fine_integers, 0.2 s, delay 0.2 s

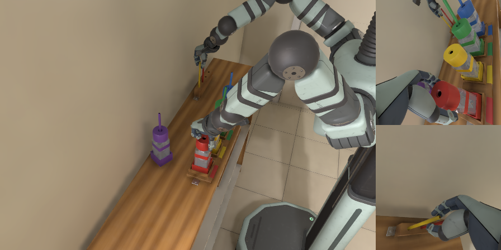R 607 -219 164, 1 0 -100, 77 -64 1, 17, tips 13 25 104, 20 54 106, 5 54 106, -8 33 56. L 445 194 150, 0 1 -100, -82 57 1, 63, tips 12 -1 104, 20 -77 105, 6 -77 105, -8 -34 55. Base. Camera 245 875 875, 26 -69 -68, -93 -37 2
60659,-21905,16415,28367,13348,95,1660,1295,2488,10397,1970,5406,10569,536,5409,10575,-847,3330,5559,44492,19429,14971,-14485,27843,144,6326,1228,-127,10419,1961,-7710,10543,550,-7716,10495,-839,-3380,5546,0,0,0

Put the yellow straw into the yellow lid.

60693,-22025,16348,28382,13354,106,1647,1307,2455,10405,1979,5425,10529,500,5446,10537,-798,3349,5557,44616,19549,14948,-23472,20814,30,6359,1234,-152,10423,1957,-7704,10546,548,-7736,10497,-842,-3379,5557,0,1,-2
